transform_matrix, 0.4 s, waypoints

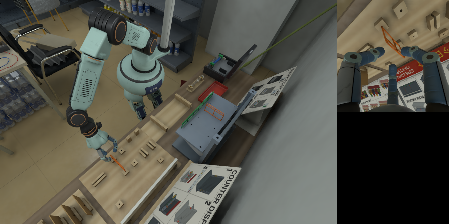R 323 -476 113, 41 8 -91, 76 52 39, 38, tips 0 -27 147, 23 13 147, -24 14 146. Base. Camera 703 -486 898, -41 41 -82, 65 76 5
matrix: -0.502 0.761 0.411 0.323 0.851 0.520 0.075 -0.476 -0.157 0.388 -0.908 0.113; gripper: 0.038; thumb: 0.000 -0.027 0.147; index: 0.023 0.013 0.147; middle: -0.024 0.014 0.146
base: 0.000 0.000 0.000

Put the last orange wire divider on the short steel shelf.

matrix: -0.500 0.766 0.403 0.339 0.852 0.518 0.073 -0.474 -0.153 0.380 -0.912 0.078; gripper: 0.022; thumb: 0.000 -0.018 0.147; index: 0.016 0.009 0.147; middle: -0.017 0.010 0.146
base: -0.001 0.000 0.000
